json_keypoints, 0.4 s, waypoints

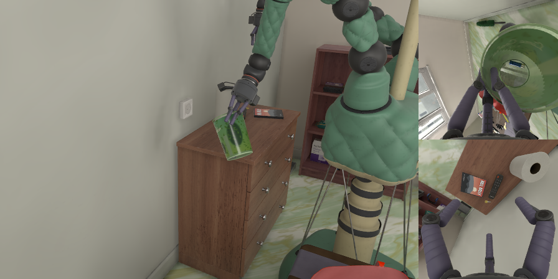R 684 -71 395, 0 0 -100, 0 100 0, 102. L 326 513 220, -7 66 -75, 65 -54 -53, 10. Camera -448 1352 627, 66 -64 -39, -68 -73 3
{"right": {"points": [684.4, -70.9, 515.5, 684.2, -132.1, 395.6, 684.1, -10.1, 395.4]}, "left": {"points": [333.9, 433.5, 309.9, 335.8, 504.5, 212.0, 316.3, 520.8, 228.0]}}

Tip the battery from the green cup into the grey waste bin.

{"right": {"points": [684.3, -71.1, 515.4, 684.3, -132.2, 395.5, 684.2, -10.2, 395.4]}, "left": {"points": [311.7, 543.5, 281.2, 302.2, 623.6, 191.9, 292.8, 635.0, 205.3]}}
